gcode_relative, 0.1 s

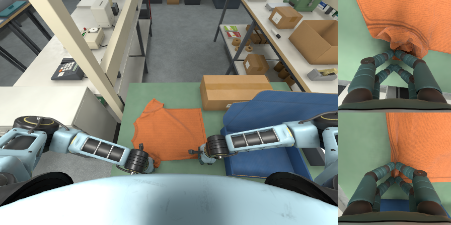R 238 -177 22, 0 0 -100, 100 -1 0, 0, tips 19 -5 132, 19 8 133, -19 8 133, -19 -7 133. L 186 111 20, 0 0 -100, 18 -98 0, 0, tips 19 7 132, 19 -8 131, -19 -6 131, -19 4 131. Base. Head 0 60. Camera 119 0 694, 50 0 -87, 0 -100 0

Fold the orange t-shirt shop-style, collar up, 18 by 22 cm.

T1 G91 G1 X-0.5 Y0.9 Z0.4 A0.0 B0.0 C0.0 S0.4
T2 G91 G1 X-1.9 Y0.4 Z3.8 A0.0 B-0.5 C1.0 S0.4
